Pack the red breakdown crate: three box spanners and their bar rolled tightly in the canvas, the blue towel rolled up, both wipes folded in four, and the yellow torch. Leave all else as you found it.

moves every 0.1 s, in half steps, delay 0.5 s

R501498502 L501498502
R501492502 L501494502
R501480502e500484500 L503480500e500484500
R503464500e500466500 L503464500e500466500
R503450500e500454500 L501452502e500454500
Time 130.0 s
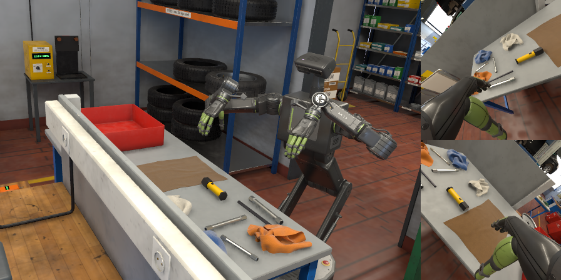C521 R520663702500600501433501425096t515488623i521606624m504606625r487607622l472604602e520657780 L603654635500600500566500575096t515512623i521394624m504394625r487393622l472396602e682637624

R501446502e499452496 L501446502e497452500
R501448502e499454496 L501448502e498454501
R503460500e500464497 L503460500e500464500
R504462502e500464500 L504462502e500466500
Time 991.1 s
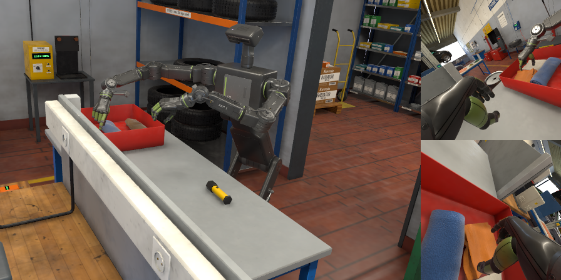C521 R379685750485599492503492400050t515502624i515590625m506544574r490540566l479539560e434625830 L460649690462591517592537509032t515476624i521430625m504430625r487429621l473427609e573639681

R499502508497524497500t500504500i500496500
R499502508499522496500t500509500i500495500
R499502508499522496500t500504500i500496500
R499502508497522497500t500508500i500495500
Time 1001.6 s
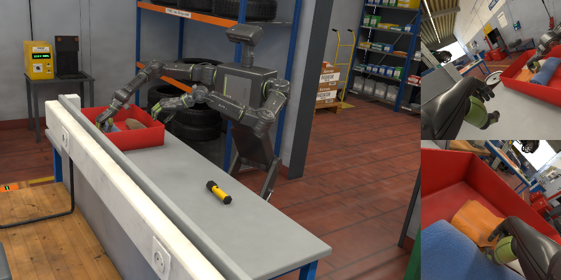C521 R380701760499600500418500443006t515532624i515562626m507544573r490541565l479539559e435624835 L460649690462591517592537509032t515476624i521430625m504430625r487429621l473427609e573639681

R499472493498500504500
R501472492498500504500
R501470489498500504500
R501466486497498505500
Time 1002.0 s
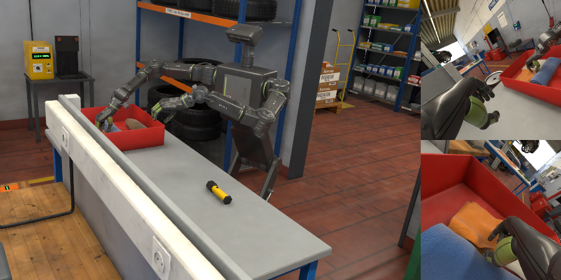C521 R379699759499600500418499443011t515527624i515564626m506544574r490541566l479539559e435623835 L460649690462591517592537509032t515476624i521430625m504430625r487429621l473427609e573639681

R500464484497498505500
R501466486497498505500
R502464483495498504500
R502462483494498505500
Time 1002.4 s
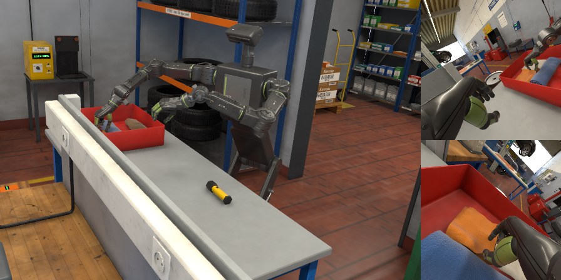C521 R378693758497600498418496443012t515528624i515565625m506544574r490541566l479539559e435622836 L460649690462591517592537509032t515476624i521430625m504430625r487429621l473427609e573639681

R502462483495498507500
R503468485497498505500
R504478489
R502490496
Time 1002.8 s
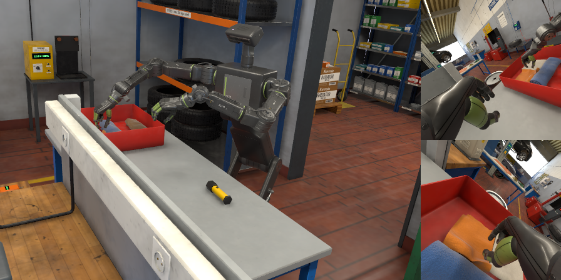C521 R378687754493600496419492442012t515528624i515565625m506544574r490541566l479539559e435621836 L460649690462591517592537509032t515476624i521430625m504430625r487429621l473427609e573639681

hold
hold
R497512493502500499500e496496480
R490526485503500497500e493498467
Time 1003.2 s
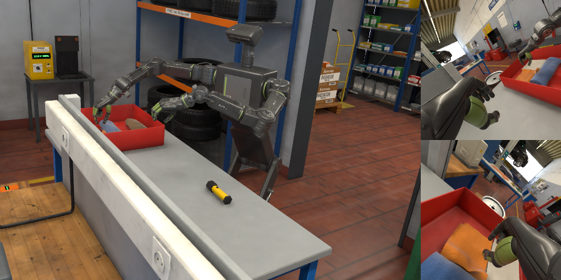C521 R377680751490599492420487441012t515528624i515565625m506544574r490541566l479539559e435620836 L460649690462591517592537509032t515476624i521430625m504430625r487429621l473427609e573639681

R486530480503500497500e492504458
R485530481503500497500e493508459
R486528483503500497500e494504458
R487528484502500496500e494508458
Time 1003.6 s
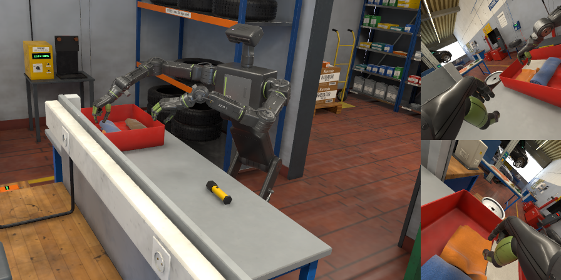C521 R377678750489599492420486441012t515528624i515565625m506544574r490541566l479539559e435620836 L460649690462591517592537509032t515476624i521430625m504430625r487429621l473427609e573639681

R489528483502500496500
R490528485503500497500
R491524486502500499500
R494520489502500499500
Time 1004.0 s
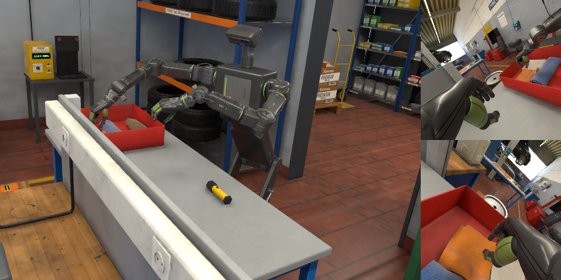C521 R374685746492599494420490441012t515528624i515565625m506544574r490541566l479539559e433620828 L460649690462591517592537509032t515476624i521430625m504430625r487429621l473427609e573640680

R496516495
R500512497
R502510499500500500500
R503510500
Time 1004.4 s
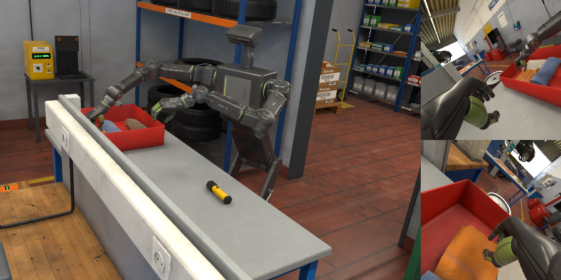C521 R370692742495600496420493440012t515528624i515565625m506544574r490541566l479539559e433622820 L460649690462591517592537509032t515476624i521430625m504430625r487429621l473427609e573640680

R503510500
R504508499
R506508501
R504510502
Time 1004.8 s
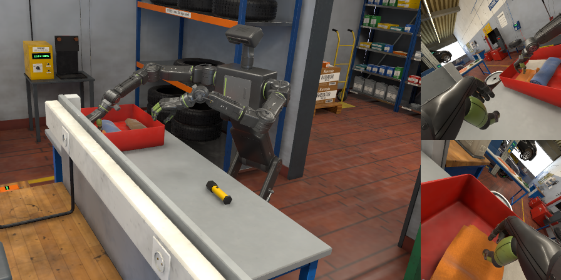C521 R369697741495600497420494440012t515528624i515565625m506544574r490541566l479539559e432625816 L460649690462591517592537509032t515476624i521430625m504430625r487429621l473427609e573639680

R504510502
R503508500
Ri500502500
hold
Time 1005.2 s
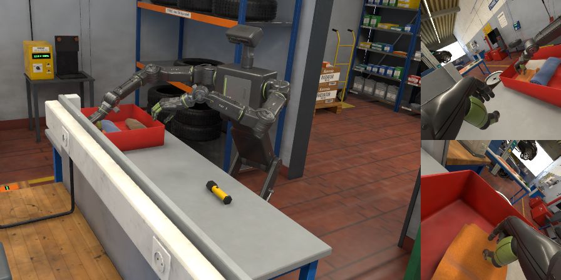C521 R369700740496600497420495440012t515528624i515565625m506544574r490541566l479539559e433626814 L460649690462591517592537509032t515476624i521430625m504430625r487429621l473427609e573640680

Rt501500500
Ri499502500
hold
R503504500
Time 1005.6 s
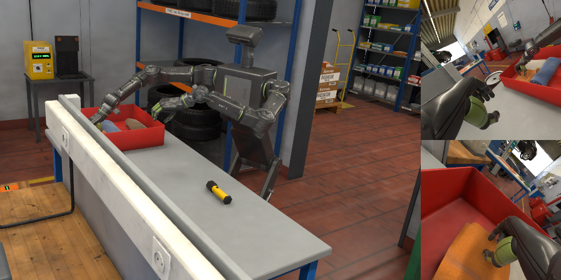C521 R369702740496600497420494440012t514527624i515565625m506544574r490541566l479539559e433627814 L460649690462591517592537509032t515476624i521430625m504430625r487429621l473427609e573639680

R502502496t501500501
R501502494
R499502493
R501502492
R500502490i499502501
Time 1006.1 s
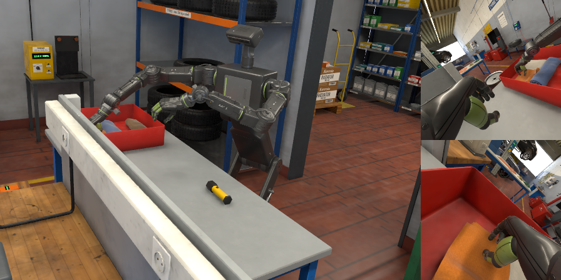C521 R369702740496600497420495440012t515527624i515566625m506544574r490541566l479539559e433627814 L460649690462591517592537509032t515476624i521430625m504430625r487429621l473427609e572640681

R500502490t502500500
R500502490
R500502490i500501500
R500502490
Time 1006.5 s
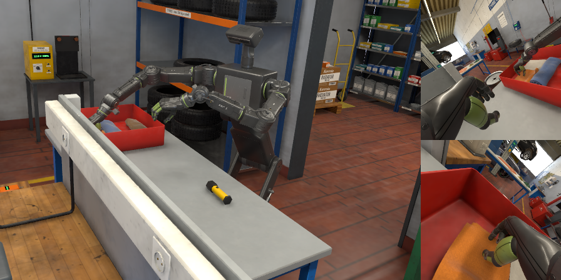C521 R368701739496600497420495440013t514527625i515566625m506544574r490541566l479539559e433628812 L460649690462591517592537509032t515476624i521430625m504430625r487429621l473427609e572640681

R500502490
R500502490
R500502490
R501500492t501500499i500501500
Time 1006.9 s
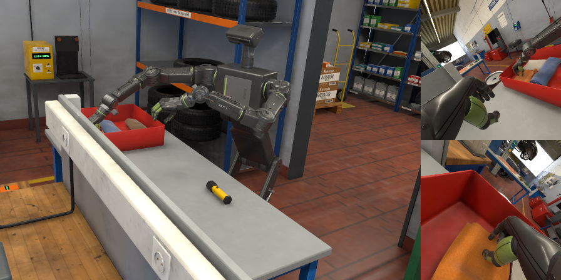C521 R367701736496600497420495440013t515527625i515567626m506544574r490541566l479539559e433628809 L460649690462591517592537509032t515476624i521430625m504430625r487429621l473427609e573640681

R504492499i499500500
R509480505
R509472508498500501500i500499500
R510468510497500503500t499500501e496476514
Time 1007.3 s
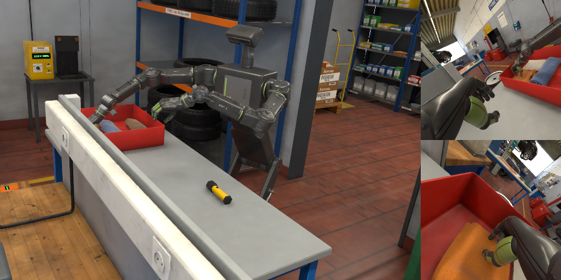C521 R366701734496600497420495440013t515527625i515567626m506544574r490541566l479539559e433629806 L460649690462591517592537509032t515476624i521430625m504430625r487429621l473427609e573640681

R511468514e495478517
R513468513500500503500
R515472516500500503500
R514470517
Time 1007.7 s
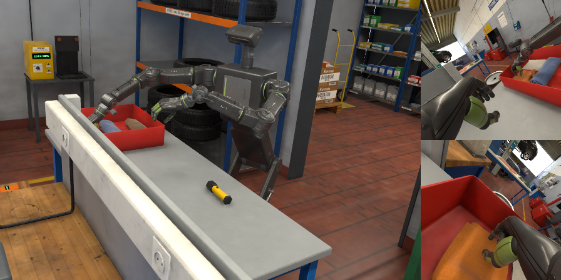C521 R366699734496600497420495440013t516527624i515567626m506544574r490541566l479539559e433629806 L460649690462591517592537509032t515476624i521430625m504430625r487429621l473427609e573640681

R516470520497500503500
R518468522
R520470525498500504500
R519470523
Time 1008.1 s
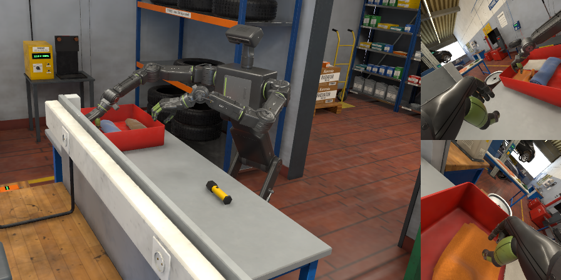C521 R368693736494600496420493440013t515527625i515566626m506544574r490541566l479539559e433624812 L460649690462591517592537509032t515476624i521430625m504430625r487429621l473427609e573640680

R519472523498500501500
R518470522497500503500
R519470523
R518472522498500504500
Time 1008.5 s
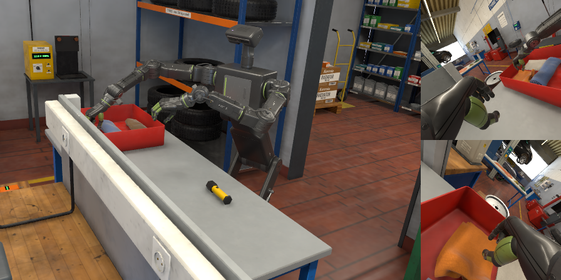C521 R371687741492599494420490441013t515527625i515566626m506544574r490541566l479539559e433621820 L460649690462591517592537509032t515476624i521430625m504430625r487429621l473427609e573639680

R513482513
R507492505500500500500
R503496500
hold
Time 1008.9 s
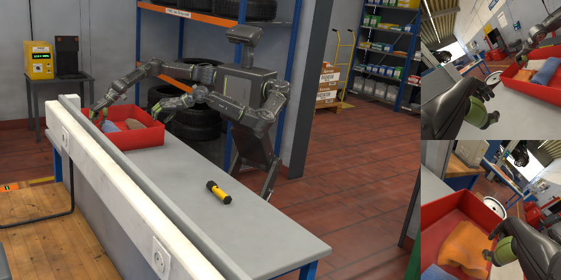C521 R374682746490599492420487441013t515527625i515566626m506544574r490541566l479539559e434619829 L460649690462591517592537509032t515476624i521430625m504430625r487429621l473427609e573639680

R501500502
R494512502502498496500
R487526503505496493500t500501500i500499500
R483532504505494493500
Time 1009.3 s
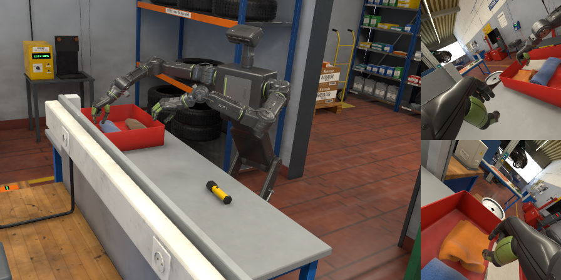C521 R376679748489599492421486441013t515527625i515566626m506544574r490541566l479539559e435619834 L460649690462591517592537509032t515476624i521430625m504430625r487429621l473427609e573639680

R483534504505494493500t500503499i500498499
R484532503505496493500t500501500i500499500
R485530504506496495500t500501500i500499500
R490526503505496496500
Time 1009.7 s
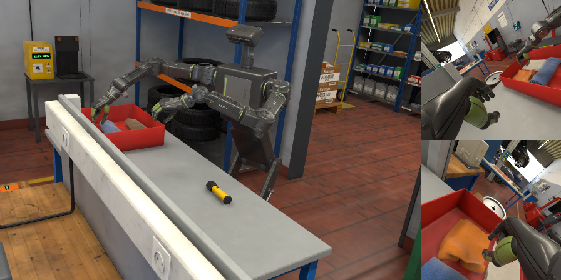C521 R375681748491599493421488440013t515527625i515566626m506544574r490541566l479539559e434619833 L460649691462591517592537509032t515476624i521430625m504430625r487429621l473427609e573639680

R493524503505498496500e496506473
R494520502503498497500
R497516503503498497500
R501514502
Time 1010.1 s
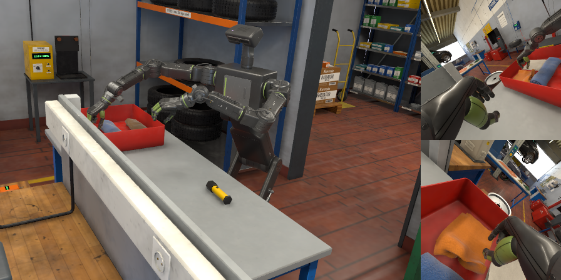C521 R371689749496600497423495437010t515529624i515565625m506544574r490541566l479539559e433621827 L460649690462591517592537509032t515476624i521430625m504430625r487429621l473427609e573639680

R503512500502500499500
R503510500
R503512500502500499500
R503512500502500499500
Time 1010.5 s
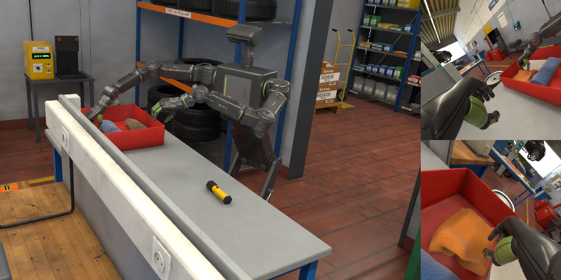C521 R368695750499600500424499435010t515529625i515565626m506544574r490541566l479539559e433623822 L460649690462591517592537509032t515476624i521430625m504430625r487429621l473427609e573639681

R504510499502500499500
R506510501
R504510502500500497500t500498500i500501500
R504504502
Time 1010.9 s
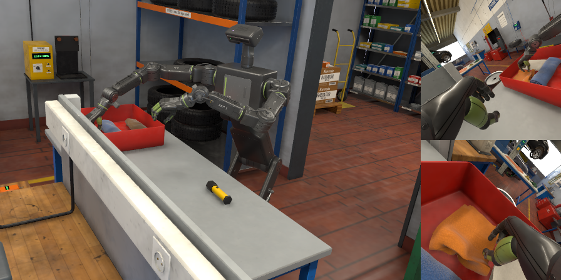C521 R368698750501600501424501435010t515529625i515565626m506544574r490541566l479539559e433625820 L460649690462591517592537509032t515476624i521430625m504430625r487429621l473427609e573639681

Rt500497500i500503500
R507498505i499503500
R507498505500500503500t500496500i499505500
R507498502t500496500
